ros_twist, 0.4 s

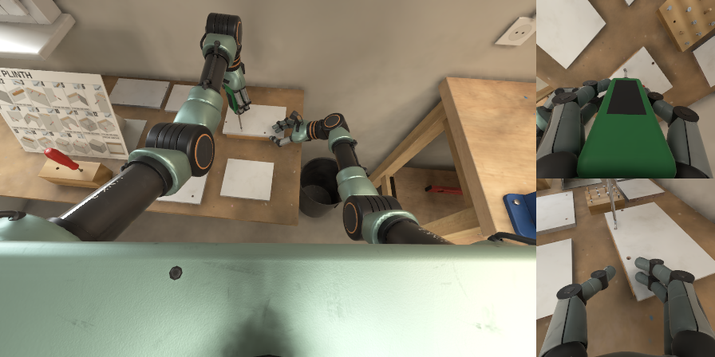R 619 -22 63, 32 78 -54, 93 -38 0, 26, tips 0 -22 146, 12 21 146, -12 21 147. L 649 110 181, 0 1 -100, 76 64 1, 35, tips 0 26 145, 12 -26 146, -12 -25 146. Base. Camera 115 0 745, 42 0 -91, 1 -100 0

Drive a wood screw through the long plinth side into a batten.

right_twist: {linear: {x: 0.000, y: 0.000, z: 0.000}, angular: {x: 0.00, y: 0.00, z: 0.00}}
right_gripper: {position: 0.026}
right_thumb: {thumb_x: 0.000, thumb_y: 0.000, thumb_z: 0.000}
right_index: {index_x: 0.000, index_y: 0.000, index_z: 0.000}
right_middle: {middle_x: 0.000, middle_y: 0.000, middle_z: 0.000}
left_twist: {linear: {x: 0.004, y: 0.000, z: 0.011}, angular: {x: 0.00, y: 0.00, z: 0.00}}
left_gripper: {position: 0.020}
left_thumb: {thumb_x: 0.000, thumb_y: 0.000, thumb_z: 0.000}
left_index: {index_x: 0.000, index_y: 0.000, index_z: 0.000}
left_middle: {middle_x: 0.000, middle_y: 0.000, middle_z: 0.000}
cmd_vel: {linear: {x: 0.000, y: 0.000}, angular: {z: 0.000}}
